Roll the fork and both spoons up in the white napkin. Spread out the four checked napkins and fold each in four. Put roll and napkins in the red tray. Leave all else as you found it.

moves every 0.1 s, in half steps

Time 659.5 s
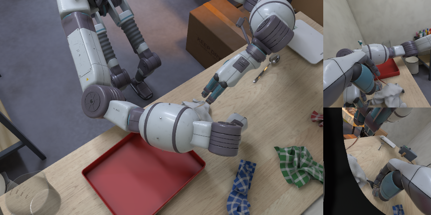C561 R555732349500600501567500574012t521541653i529575655m506572653e447711373 L537694374464593496558525578022t521463653i529421655m506421654e600700492

hold
Ri500501500m500508504
hold
Ri501501500m499508505
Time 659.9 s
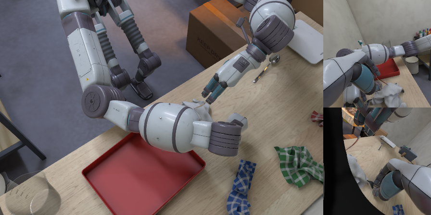C561 R555732349500600501567500574012t521542653i529575655m507573653e447711373 L537694374464593496558525578022t521463653i529421655m506421654e600700492

Rm499509505
hold
R500522498
hold
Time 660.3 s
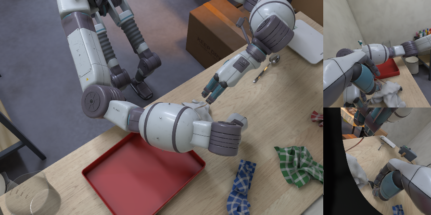C561 R555732349500600501567500574012t521542653i529574655m506574654e447711373 L537694374464593496558525578022t521463653i529421655m506421654e600700492

R498524498500500502500i501501500m499509504
hold
R500522498500500504500
R500522498
